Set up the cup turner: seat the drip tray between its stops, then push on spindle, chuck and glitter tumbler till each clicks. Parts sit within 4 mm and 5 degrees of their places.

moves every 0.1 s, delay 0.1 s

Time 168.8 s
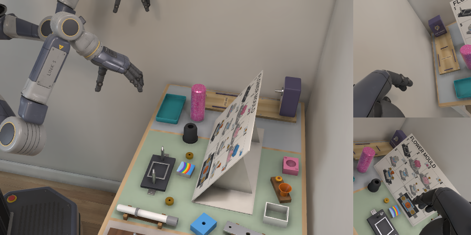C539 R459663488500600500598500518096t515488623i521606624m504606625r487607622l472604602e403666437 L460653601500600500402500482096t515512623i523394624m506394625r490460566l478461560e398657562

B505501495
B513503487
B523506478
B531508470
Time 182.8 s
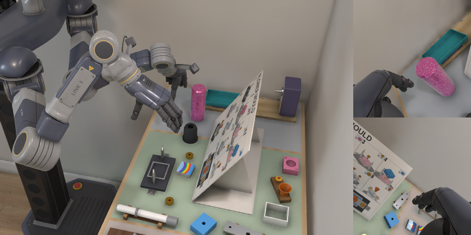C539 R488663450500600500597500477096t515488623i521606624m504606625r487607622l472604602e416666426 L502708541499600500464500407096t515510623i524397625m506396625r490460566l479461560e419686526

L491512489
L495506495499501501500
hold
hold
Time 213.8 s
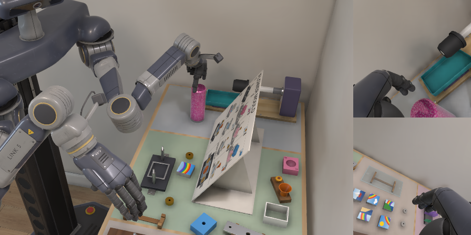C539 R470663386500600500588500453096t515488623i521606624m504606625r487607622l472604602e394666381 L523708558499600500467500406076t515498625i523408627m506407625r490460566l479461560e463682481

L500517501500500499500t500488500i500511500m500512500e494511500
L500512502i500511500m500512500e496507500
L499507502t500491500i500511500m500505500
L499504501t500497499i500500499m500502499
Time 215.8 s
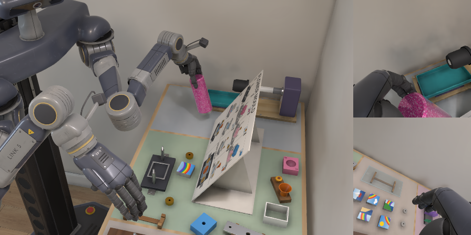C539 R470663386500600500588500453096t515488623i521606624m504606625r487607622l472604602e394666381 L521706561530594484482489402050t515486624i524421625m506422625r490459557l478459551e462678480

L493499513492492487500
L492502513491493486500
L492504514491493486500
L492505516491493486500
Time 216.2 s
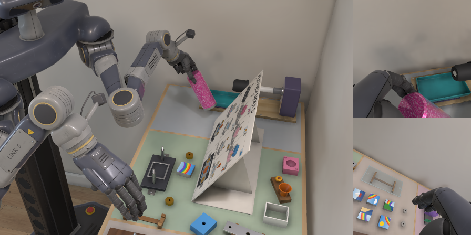C539 R470663386500600500588500453096t515488623i521606624m504606625r487607622l472604602e394666381 L518705566553581476491478403050t515485624i524421625m506422625r490458556l478458551e465676481

L493507517491494486500
L493509517491494486500
L493510517491494486500
L494512517490495486500
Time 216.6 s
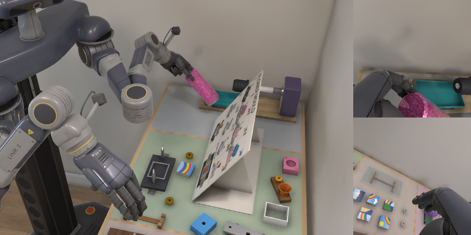C539 R470663386500600500588500453096t515488623i521606624m504606625r487607622l472604602e394666381 L516708573571565472494466406050t515485624i524421625m506422625r490458556l478458551e474675485

L495513517490496486500
L496514518490496486500
L497515518490495486500
L498516518490495486500e525509533
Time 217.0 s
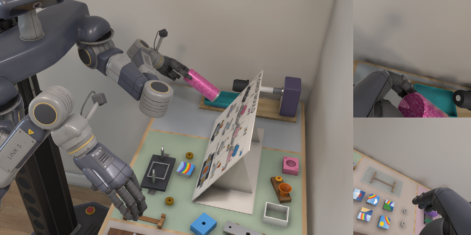C539 R470663386500600500588500453096t515488623i521606624m504606625r487607622l472604602e394666381 L515713580584544470492454412050t515485624i524421625m506422625r490458556l478458551e487679497

L500517517490495486500e521509534
L502518517490495486500e518509531
L505518515491495486500
L510515511491495487500t504470493r500499500
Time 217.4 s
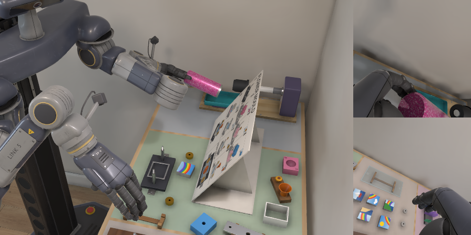C539 R470663386500600500588500453096t515488623i521606624m504606625r487607622l472604602e394666381 L515719586593524471489444418050t515485624i524421625m506422625r490458556l478458551e497684512

L514513507491495489500
L515508502494496492500
L514502498497498496500
L508500498
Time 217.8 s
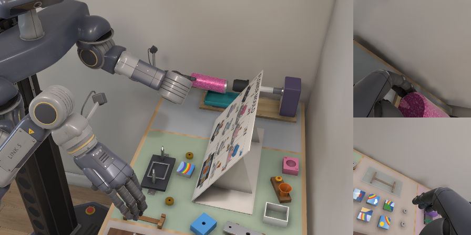C539 R471663386500600500588500453096t515488623i521606624m504606625r487607622l472604602e394666381 L520725590597503477484436425050t516485624i524420625m506422625r490457556l478458551e500684517

L502499500
hold
hold
L501500500499499497500t502465491i498517497m500519495
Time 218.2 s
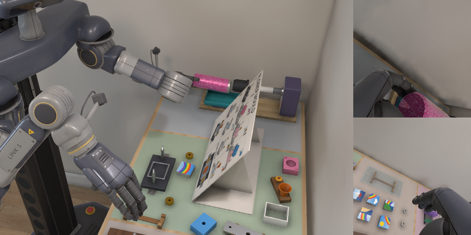C539 R470663386500600500588500453096t515488623i521606624m504606625r487607622l472604602e394666381 L523725590597501477483436425050t516485624i524420625m506422625r490457556l478458551e500682516

L502501499499497495500t504452482i498524494m499525491
L501500499499497496500t504451481i498525494m499526491
L501500499499499497500t505449479i497527493m499528490
L503499499
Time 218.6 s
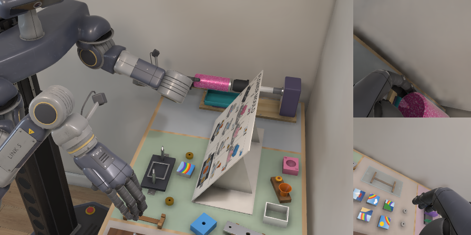C539 R471663386500600500588500453096t515488623i521606624m504606625r487607622l472604602e394666381 L524725589598496480482436426049t515485624i524421625m506422625r490457556l478458551e500681516

L504499500
L505499499
L506500499
L507500499e501492498
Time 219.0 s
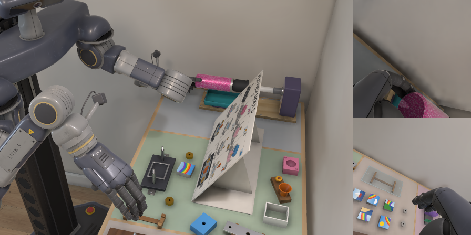C539 R470663386500600500588500453096t515488623i521606624m504606625r487607622l472604602e394666381 L526725589598495480482435426049t516485625i523421625m505422625r490457556l478458551e499680515

L508499499
L510499498
L513499497
L514499497
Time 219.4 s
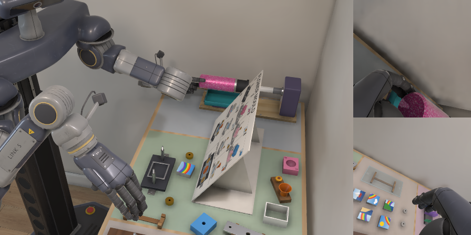C539 R471663386500600500588500453096t515488623i521606624m504606625r487607622l472604602e394666381 L529725588598495480481436426049t516485625i523421625m505422625r490457556l478458551e499677514

L514499497
L513500497
L512500497
L510499498
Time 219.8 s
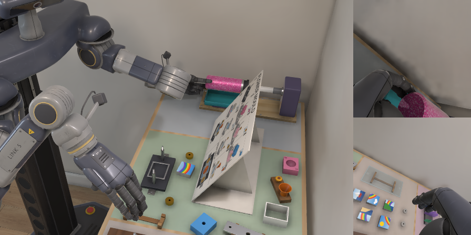C539 R471663386500600500588500453096t515488623i521606624m504606625r487607622l472604602e394666381 L537725586598495480481435426049t516485625i523421625m505422625r490457556l478458551e499674511

L509499498
L511499497t504449479e500491498
L514499496
L516500496
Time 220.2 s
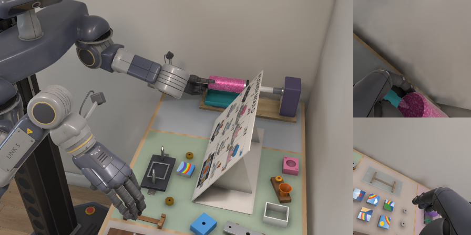C539 R470663386500600500588500453096t515488623i521606624m504606625r487607622l472604602e395666381 L539725586598495481482436426049t516485624i523421625m505422625r490457556l478458551e498672511

L518501495
L518500495
hold
L514500495
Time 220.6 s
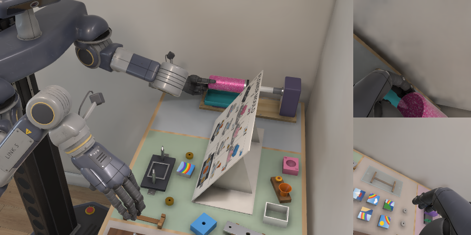C539 R469663386500600500588500453096t515488623i521606624m504606625r487607622l472604602e395666381 L540725586598495482483436425049t515486624i522422625m505424624r490457556l478458551e498672511

L509500496
L505500497
L502499498
L501499498
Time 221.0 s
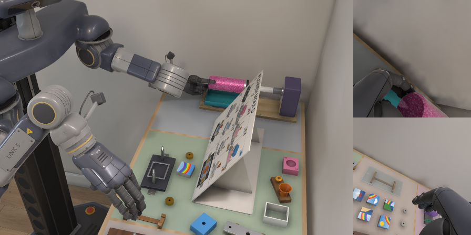C539 R470663386500600500588500453096t515488623i521606624m504606625r487607622l472604602e395666381 L539725586598495482483436425049t515486624i523422625m505424624r490457556l478458551e498672510

L502499499
hold
hold
L501499499t504459488i499519497m501520495
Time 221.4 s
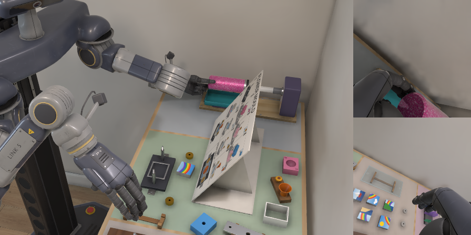C539 R470663386500600500588500453096t515488623i521606624m504606625r487607622l472604602e394666381 L539725586598495481483435426049t515486624i523422625m505424624r490457556l478458551e498673511

L500499499t501485498i500507499m500507499
L498500500t500501500i500499500m499500500
L497499500i499500500m499500500
L496499501
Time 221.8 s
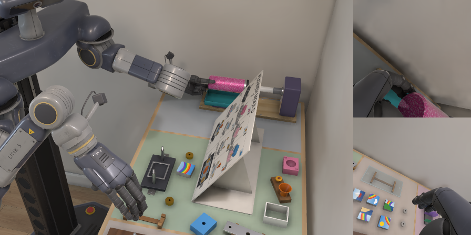C539 R471663386500600500588500453096t515488623i521606624m504606625r487607622l472604602e394666381 L539725586598495481482435426053t515488624i523420625m505422625r490457556l478458551e498673511

L496500501t500490499i501501500m502501500r500503510l501503509
L496500501t500488499i501503500m502503500r500502507l501502507
Lr500500503l501501503
Li500504500r500499498l500499498
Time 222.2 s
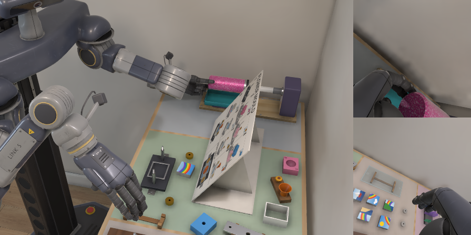C539 R471663386500600500588500453096t515488623i521606624m504606625r487607622l472604602e394666381 L538725586598494480481435426052t515486624i524419625m506420625r490460563l479461557e498674511

Lr500500497
Lt500494500i500504500m500504499r500500498
Lt500498500i500501500m500501500r500500501l500500501
L495499502t500501500i500499500m500499500
L487499504t500502500i500497500m500498500
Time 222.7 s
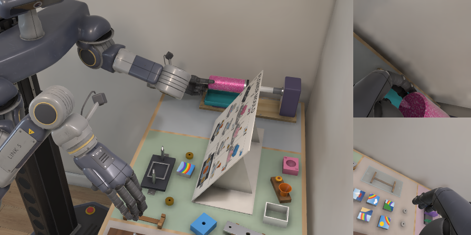C539 R471663386500600500588500453096t515488623i521606624m504606625r487607622l472604602e394666381 L538725586598494480481435426052t516486625i524419625m506420625r490459561l478460555e498674511

L478499506500499500500t500503500i500496500m500497500e502507505
L469494508500497500500t500504500i500496500m500496500e503505507
L466486509500495501500t500512500i500489500m500489500r500500502l500500501e502499503
L476473506500492500500t500516500i500486500m500484500l501501502e498481494
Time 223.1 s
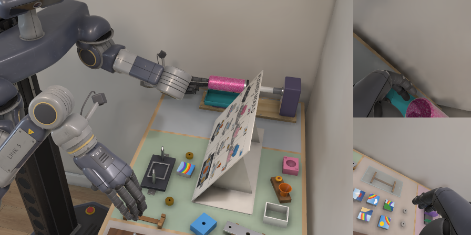C539 R470663386500600500588500453096t515488623i521606624m504606625r487607622l472604602e394666381 L529724588598495482483435425059t515489625i524414625m506417626r490459562l478460556e499676513

L487465502500490499500i500490500r500501503l501501503
L492471501500491499500r500500502
L493481502500494499500r500500502
L495491502r500500501
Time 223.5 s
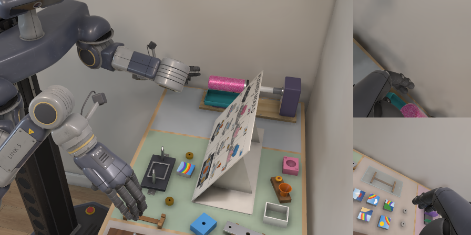C539 R470663386500600500588500453096t515488623i521606624m504606625r487607622l472604602e394666381 L522712590600495495493435424089t515505625i524401626m506401626r490460565l479461559e497665509

L498498502500499500500
hold
hold
hold
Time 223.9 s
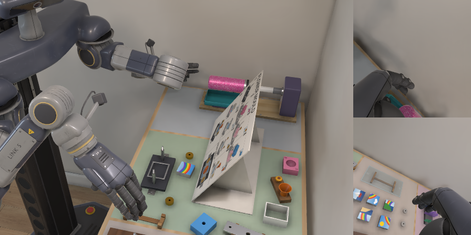C539 R470663386500600500588500453096t515488623i521606624m504606625r487607622l472604602e394666381 L521710590600495498495436424090t515506625i524401626m506401626r490460566l479461559e496663507

hold
hold
hold
hold
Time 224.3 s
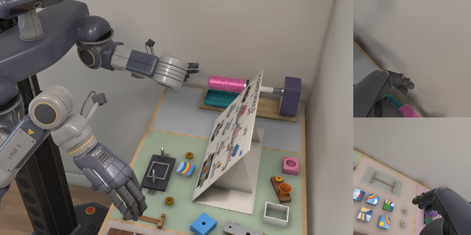C539 R470663386500600500588500453096t515488623i521606624m504606625r487607622l472604602e394666381 L521710590600494498495436424090t515506625i524401626m506401626r490460566l479461559e496663507

hold
hold
hold
hold
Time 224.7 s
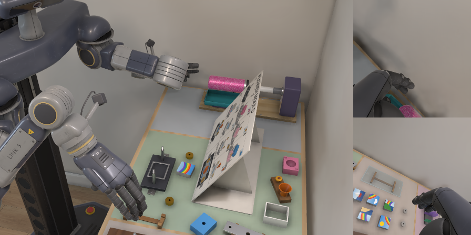C539 R470663386500600500588500453096t515488623i521606624m504606625r487607622l472604602e394666381 L521710590600494498495436424090t515506625i524401626m506401626r490460566l479461559e496663507

done
